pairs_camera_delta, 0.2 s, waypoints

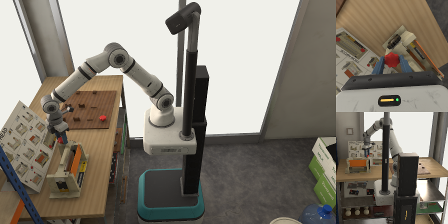R -536 140 1323, -1 78 62, 82 36 -45, 42. Base. Camera 1099, 1 -78 -62

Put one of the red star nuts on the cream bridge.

position x=+1 y=+0 z=+0 rotation rx=+0.0 ry=+0.3 rz=-0.4 grip=+10 | base forward=+0 left=+0 turn_left=+0.0
